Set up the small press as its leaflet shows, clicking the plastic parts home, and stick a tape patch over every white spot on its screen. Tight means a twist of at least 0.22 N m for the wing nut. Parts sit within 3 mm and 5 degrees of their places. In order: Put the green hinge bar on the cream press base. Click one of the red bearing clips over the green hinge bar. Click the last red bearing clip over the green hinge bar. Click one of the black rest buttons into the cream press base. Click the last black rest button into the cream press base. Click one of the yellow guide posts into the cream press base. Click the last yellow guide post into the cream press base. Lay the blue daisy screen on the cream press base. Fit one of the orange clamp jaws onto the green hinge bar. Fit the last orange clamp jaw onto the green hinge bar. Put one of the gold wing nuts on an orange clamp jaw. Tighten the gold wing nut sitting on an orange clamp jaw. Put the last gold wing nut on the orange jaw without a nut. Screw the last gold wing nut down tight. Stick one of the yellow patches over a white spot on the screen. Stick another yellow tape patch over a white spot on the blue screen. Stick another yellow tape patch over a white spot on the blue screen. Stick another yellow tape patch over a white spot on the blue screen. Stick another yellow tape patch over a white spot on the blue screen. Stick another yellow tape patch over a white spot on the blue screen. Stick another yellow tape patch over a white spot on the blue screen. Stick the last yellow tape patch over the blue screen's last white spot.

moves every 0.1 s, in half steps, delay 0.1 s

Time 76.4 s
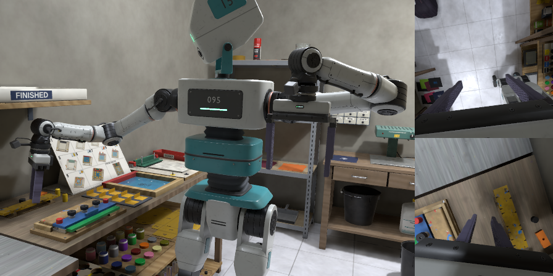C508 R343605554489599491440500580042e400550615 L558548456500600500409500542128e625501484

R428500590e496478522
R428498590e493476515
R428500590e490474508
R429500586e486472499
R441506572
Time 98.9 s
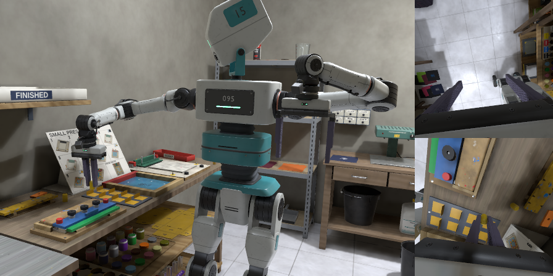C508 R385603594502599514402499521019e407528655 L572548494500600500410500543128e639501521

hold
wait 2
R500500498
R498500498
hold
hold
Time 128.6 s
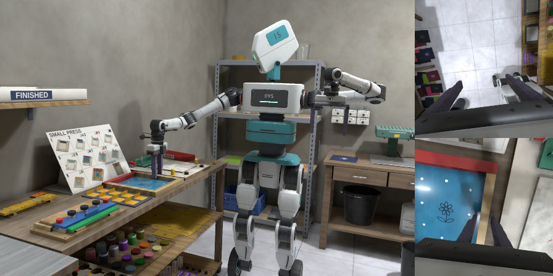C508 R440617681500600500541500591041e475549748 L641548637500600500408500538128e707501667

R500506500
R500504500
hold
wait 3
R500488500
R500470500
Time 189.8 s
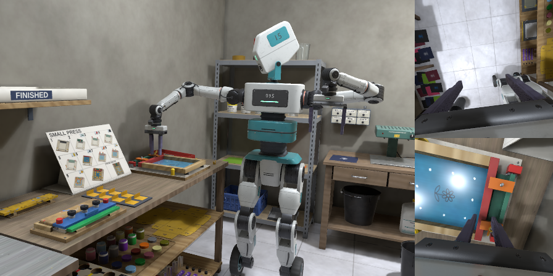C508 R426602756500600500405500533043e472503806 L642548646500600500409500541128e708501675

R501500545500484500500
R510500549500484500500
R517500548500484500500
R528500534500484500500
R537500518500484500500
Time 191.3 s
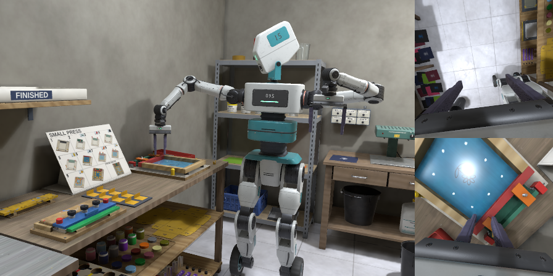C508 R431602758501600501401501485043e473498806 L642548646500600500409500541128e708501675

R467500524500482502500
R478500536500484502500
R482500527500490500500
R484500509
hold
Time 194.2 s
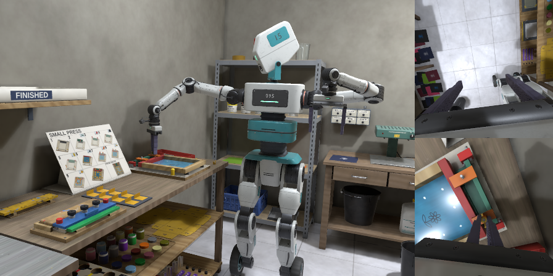C508 R424603763501600500454500589016e473498805 L642548646500600500409500541128e708501675

R498500500500578500500
R498500500500578500500
R498500502502578500500
R500500502502578500500
R500500502502578500500
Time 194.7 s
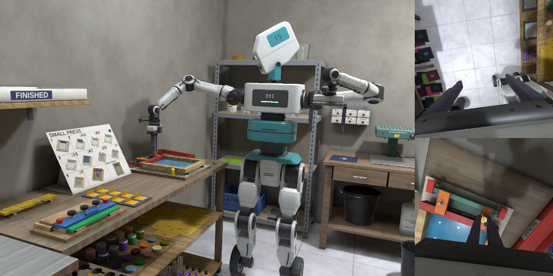C508 R424603763501600500527500596016e473494802 L642548646500600500409500541128e708501675

R500500502502578500500
R500500502502578500500
R500500502500578500500
R500500502500576500500
R500500500502560500500
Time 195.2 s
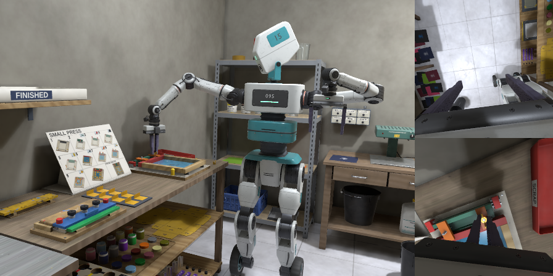C508 R424603763500600500588500548016e473490797 L642548646500600500409500541128e708501675

R500500500500476500500
hold
hold
hold
hold
R500500500500498500514
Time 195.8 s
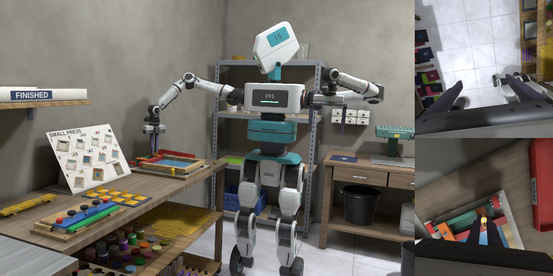C508 R424603763500600499582500557016e473490798 L642548646500600500409500541128e708501675

hold
hold
hold
hold
R500502500
hold
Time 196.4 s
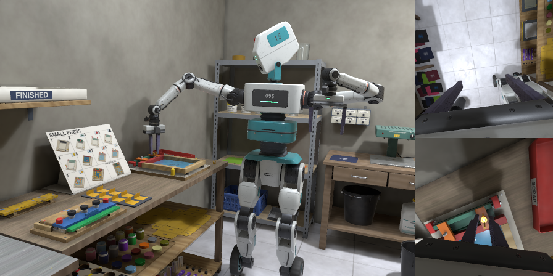C508 R424603763500600500582500557030e473491798 L642548646500600500409500541128e708501675

R500498500
R500496500
R500492500
R500484500500498500500
R502468500500496500500
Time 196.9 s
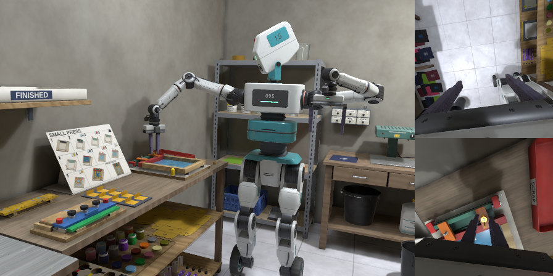C508 R424602763500600500582500557030e473490798 L642548646500600500409500541128e708501675

R507460497500488500506
R513464495500470500500
R520476492500452500500
R525488487500436500500
R529498486500426500500
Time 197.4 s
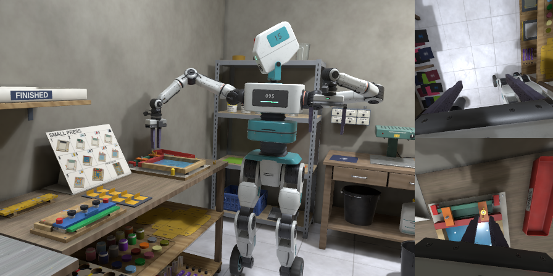C508 R428593761500600499556501583036e476483801 L642548646500600500409500541128e708501675

R531502486500424500500
R531500486500424500500
R530500484500424500500
R529500486500424500500
R531500486500424500500
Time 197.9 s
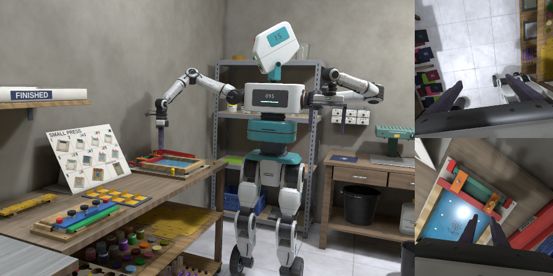C508 R436593757500600500485500599036e477483804 L642548646500600500409500541128e708501675

R531500486500424500500
R531502486500424498500
R531500486500424498500
R530500484500422500500
R529500486500422500500
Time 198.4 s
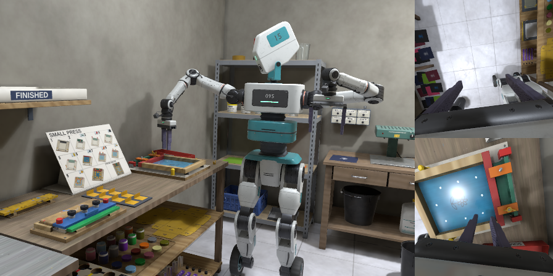C508 R445593753500600500422500562036e478484806 L642548646500600500409500541128e708501675

R531500486500424500500
R531500486500426500500
R529500486500426500500
R528508485500432500500
R521524488500446498500
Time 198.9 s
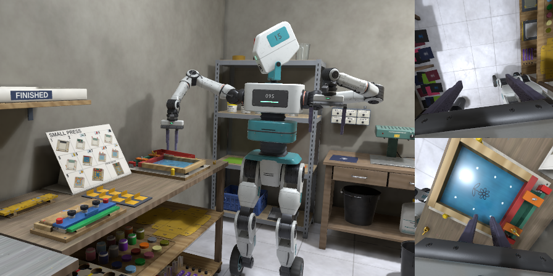C508 R453594749499600500400499496036e478486808 L642548646500600500409500541128e708501675

R513534495500464498500
R506534499500484500500
R504526499500496500500
R500514500
hold
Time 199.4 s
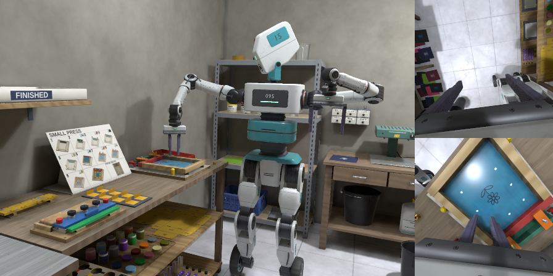C508 R455601748500600501402500479036e475492807 L642548646500600500409500541128e708501675

hold
hold
B497500500
B485500500
B470500499
B457500498
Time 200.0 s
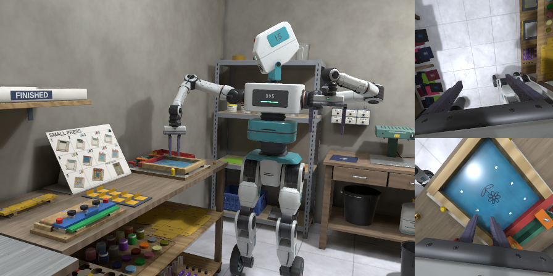C508 R457601752500600501402500479036e478492813 L643548649500600501409500541128e710501681

B450500498
B450500499
B458500499
R500500498 B472500499
B488500499
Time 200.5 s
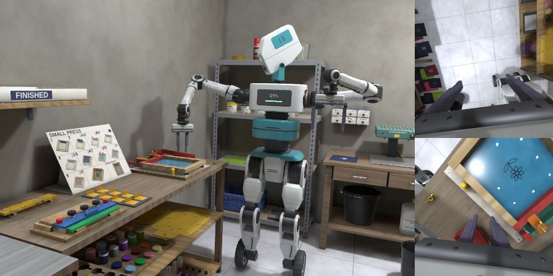C508 R467601776500600500402500480036e488492836 L653547673500600500409500541128e720501702

B499500494
B502500483
B501500470
R499500504 B500500458
L498500502 B500500447
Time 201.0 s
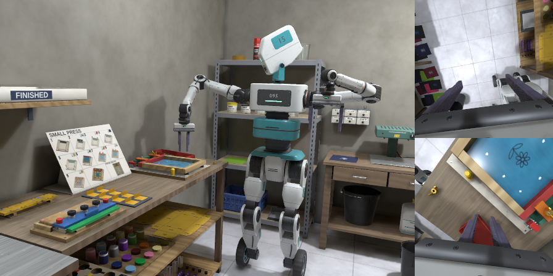C508 R467601787500600501401500487036e492492847 L645548672500600500412500547128e712501694

R500500502 B500500439
L498500500 B500500433
B499500429
B499500427
B500500427
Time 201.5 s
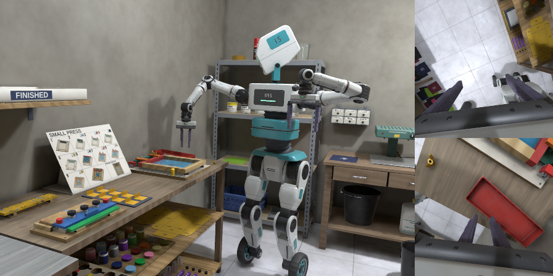C508 R470601826500600500401500512036e511491878 L613548669500600500427500568128e682501673

B500500431
B500500437
B500500444
B500500453
B500500465
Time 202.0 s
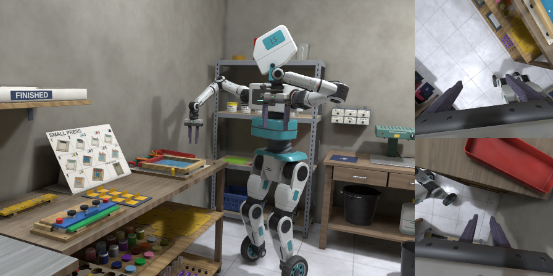C508 R483601861500600500407500536036e533491901 L582548674500600500446500584128e651501661

R499500498 B500500477
L502500499 B500500489
R499500498 L504500498
hold
hold
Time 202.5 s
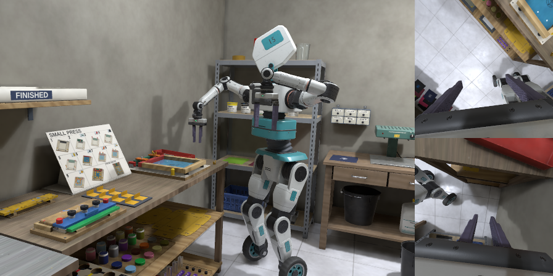C508 R486601869500600500409500542036e538492904 L576548676500600500451500587128e646501660

hold
R506500484
R514502463
R520502438
R527504417
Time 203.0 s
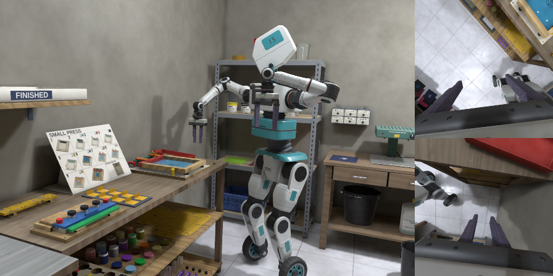C508 R488601863500600500409500542036e536495904 L576548676500600500451500587128e646501660

R528504414
R526504419
R526504419e498668492
R530504409
R532502394
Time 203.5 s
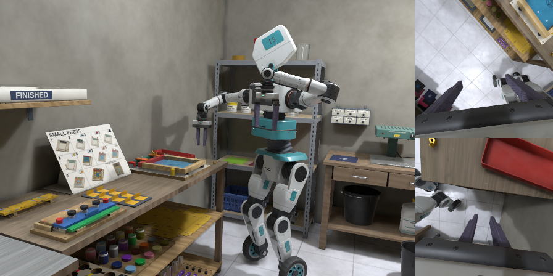C508 R496602839500600500409500542036e534533902 L576548676500600500451500587128e646501660

R535504391
R535504391e457572416
R536504393e447532419
R535504395e446516417
R534504394e449508414
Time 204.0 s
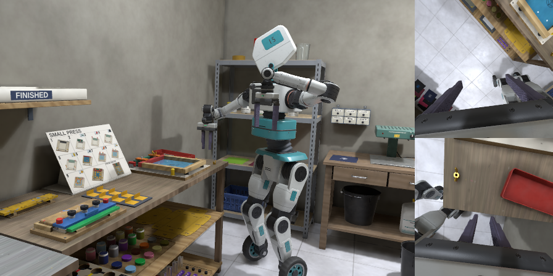C508 R506603809500600501409500542036e521551878 L576548676500600500451500587128e646501660

R534504394e450496411
R535504395e457494408
R533506405e466494412
R526512424e480498428
R519518447498502501500e495508452
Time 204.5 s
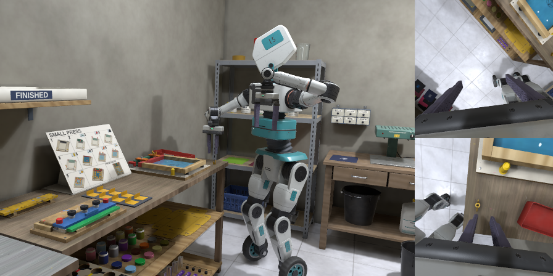C508 R515605781500600501409500542036e510550853 L576548676500600500451500587128e646501660

R510522473
R505522491
R499512498
R500504500
hold
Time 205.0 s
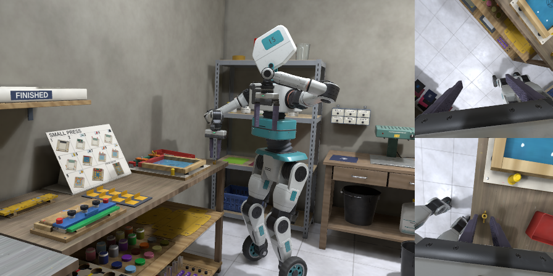C508 R517609776500600501409499542036e511552850 L576548676500600500451500587128e646501660

R500500500
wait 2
R498512501499498498500
R497524504499496498500
R497532504
R499532503
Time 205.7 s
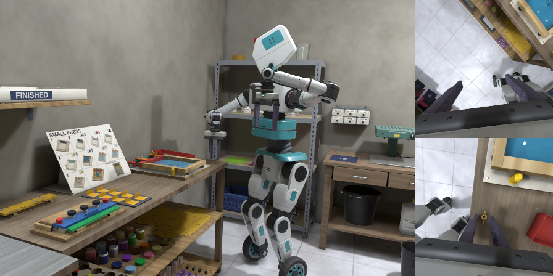C508 R517613776501600500409501541036e512553851 L576548676500600500451500587128e646501660

R501524502
R500514500498500501464
R499510498
R500506500
R502504499
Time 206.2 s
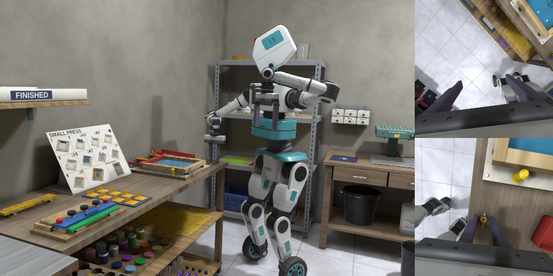C508 R516618777500600499409500541035e512554852 L576548676500600500451500587128e646501660

hold
hold
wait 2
R502484499
R502466499500502500500
R500452500502512499500
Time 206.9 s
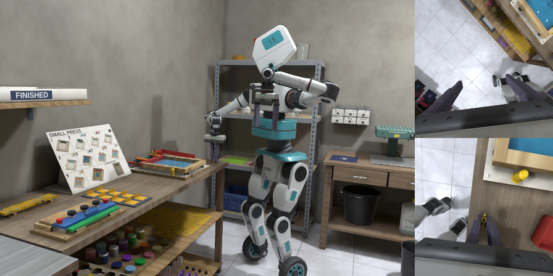C508 R517615776500600499409500541017e512553852 L576548676500600500451500587128e646501660

R498448501502526499500
R500464500500544500500
R501484502500556500500
R501494502500558500500e497496499
R501498502500554500500
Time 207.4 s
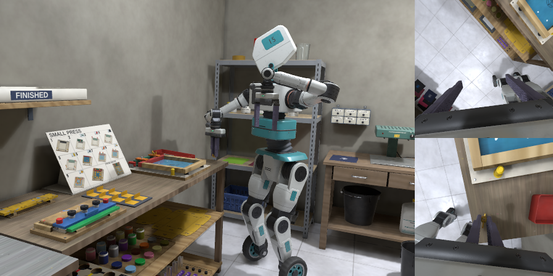C508 R517606777500600499434500575017e511552851 L576548676500600500451500587128e646501660

R500500500500538500500e498498501
R500502500500522500500
R500500500500512500500
hold
hold
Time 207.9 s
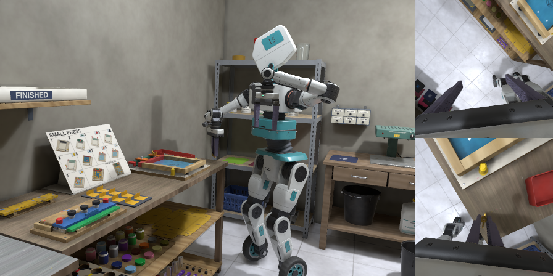C508 R517606777500600499452501588017e511552851 L576548676500600500451500587128e646501660

hold
B500500503
B500500512
B500500525
L502500499 B500500537
L504500498 B500500548
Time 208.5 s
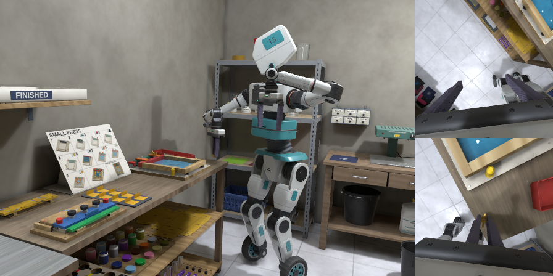C508 R518607770500600499445501584017e507552843 L584548673500600500445500583128e656501662

R499500498 B500500557
B500500565
B500500570
R502500500 L502500500 B500500573
B500500574
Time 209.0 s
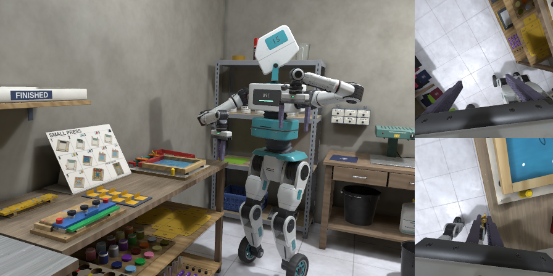C508 R528607745500600500426501567017e498552813 L616548669500600500425500567128e688501676

R500500500500498500500 B500500572
B500500568
B500500562
B500500554
L498500500 B500500544
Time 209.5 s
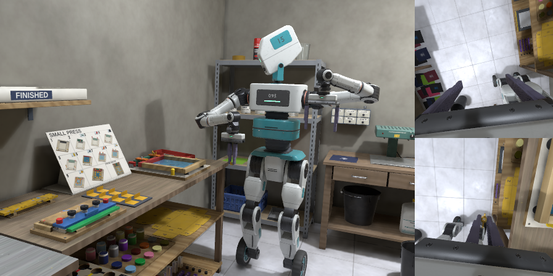C508 R543607724500600500411500546017e497552783 L648548672500600500411500546128e716501698

B500500532
B500500520
R498500502500502500500 L498500500
L496500499 B506500501
B515500499
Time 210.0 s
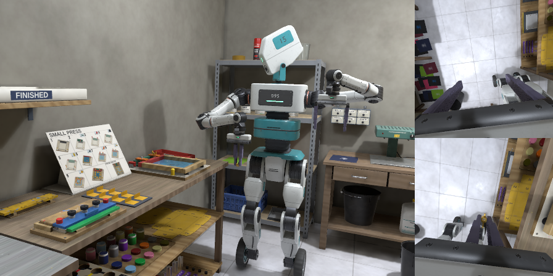C508 R548606719500600500408500540017e498552774 L656548674500600500408500540128e722501704

B526500500
B536500501
B545500501
R500500500 B552500501
B558500501
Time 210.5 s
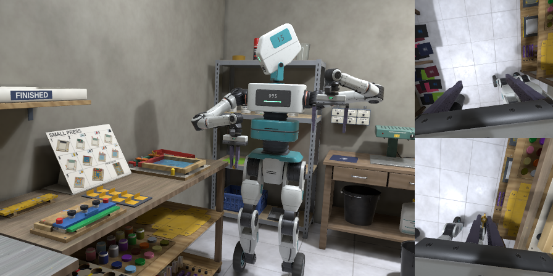C508 R539606699500600500408500540017e490552754 L647548654500600500408500539128e713501684

B562500500
B565500500
B565500501
B564500501
B561500501
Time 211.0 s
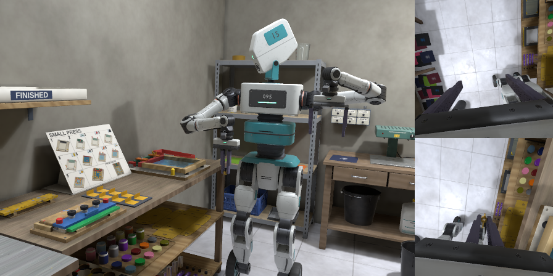C508 R525607666500600500408500540017e476552721 L634548621500600500408500539128e699501651

B556500501
B550500500
B542500500
B533500500
B524500500
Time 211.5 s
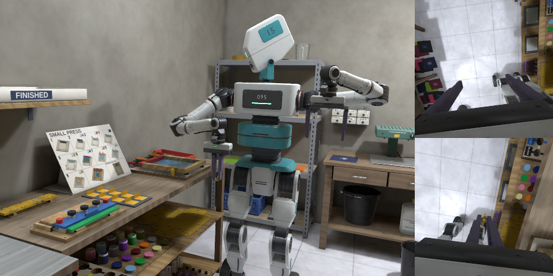C508 R515607641500600500408500540017e465552697 L623548597500600500408500539128e689501627

B514500500
hold
hold
R486496515 B500500500
R469496528
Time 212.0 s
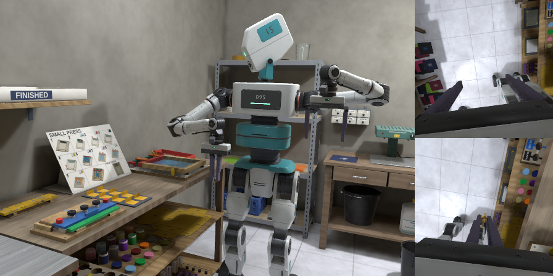C508 R513606640500600500408500540017e463552695 L622548594500600500408500539128e688501624

R449494546
R432490565
R422486575
R417486578
R415488579
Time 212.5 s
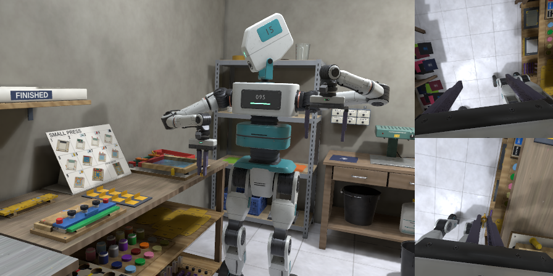C508 R496604655500600499408501540017e453545713 L622548594500600500408500539128e688501624

R415488579
R415486579502502500500
R415486579
R415486579
R415488579
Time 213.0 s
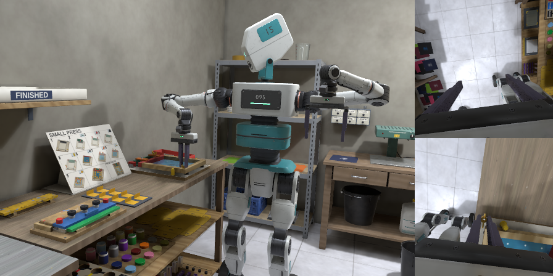C508 R470600679500600500408501540017e449516750 L622548594500600500408500539128e688501624

R415488579
R415486579
R413486579e541430554
R415486579e539446544
R415486579
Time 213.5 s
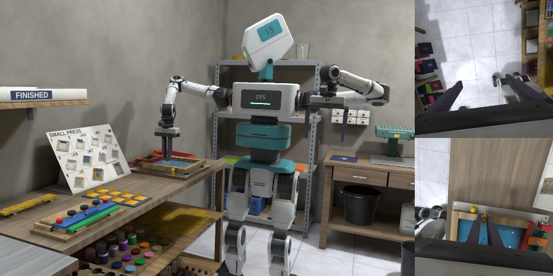C508 R446596701501600500409501541017e460493766 L622548594500600500408500539128e688501624

R415486579
R415486577
R415488577502500502500
R417488578
R419488576e508506512
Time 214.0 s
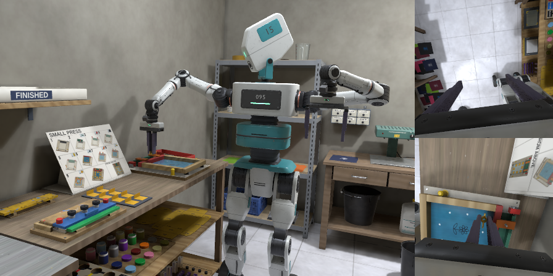C508 R422592723500600500409500541017e466487771 L622548594500600500408500539128e688501624

R433496563e500516508
R451506546
R472516526
R490522510
R497516503
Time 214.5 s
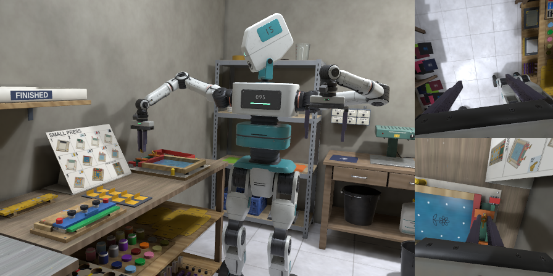C508 R411595734500600500409500541017e464491772 L622548594500600500408500539128e688501624

R500506502
hold
hold
hold
R499508494498502500500
R498516489
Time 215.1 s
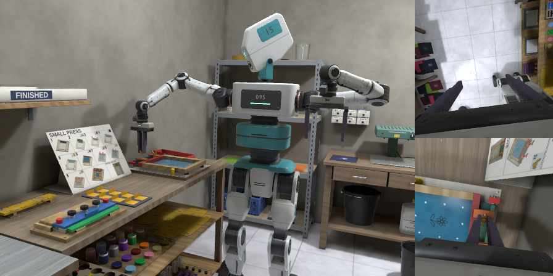C508 R411596734500600500409500541017e464491771 L622548594500600500408500539128e688501624

R497516493498500500500
R498512498
R500508500
R500506500
R501504504
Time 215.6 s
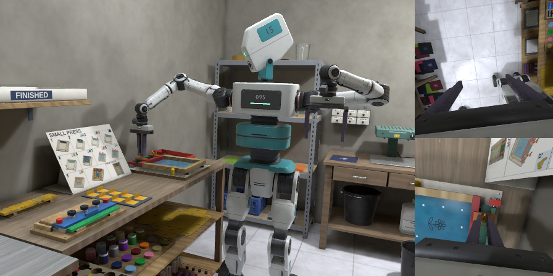C508 R410599733500600499409500541017e463493771 L622548594500600500408500539128e688501624

R501504506
R499504504
R498502500
R500500498
R505502497
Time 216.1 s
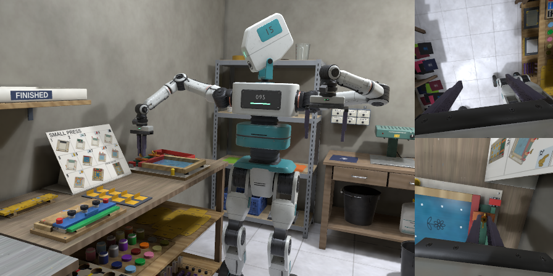C508 R410600733500600499409500541017e463493770 L622548594500600500408500539128e688501624

R502506498
R500512500
R500510500
hold
hold
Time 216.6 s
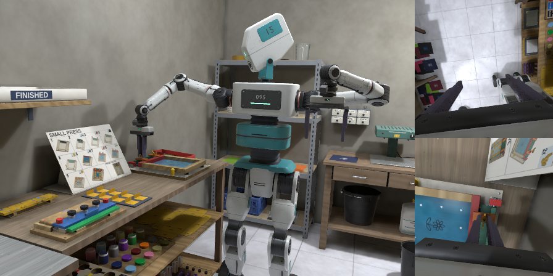C508 R410601733500600499409500541017e462493770 L622548594500600500408500539128e688501624

R500506500500528498500
R500506500500558498500
R500506500500568500500
R500506500500568500500
R500506500500568498500
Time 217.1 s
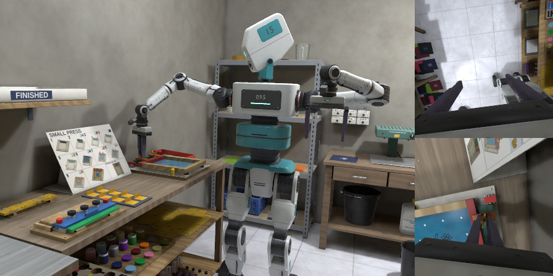C508 R410601733500600499438501578017e462492769 L622548594500600500408500539128e688501624

R502506500500564498527e498500498
R502506500500540500500
R502506500500514500500
hold
hold
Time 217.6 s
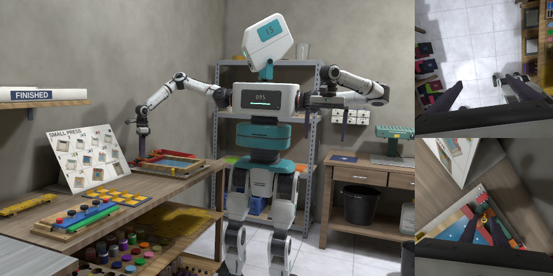C508 R411602734500600499464501593044e462491769 L622548594500600500408500539128e688501624

hold
R502498498
R521498498500494498500
R541496499500486498500
R543496491500484500500
R535498479500484500500
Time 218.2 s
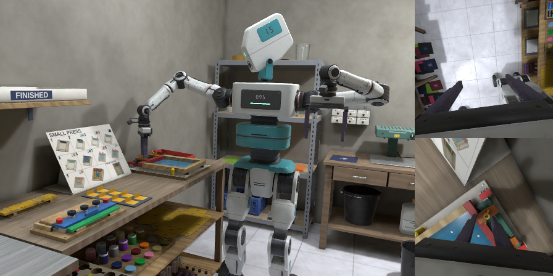C508 R416601733501600499458501591044e464488770 L622548594500600500408500539128e688501624

R523500468500482500500
R513500462500482500500
R494500462498484500500
R478500469498484498500
R467500474500482500500
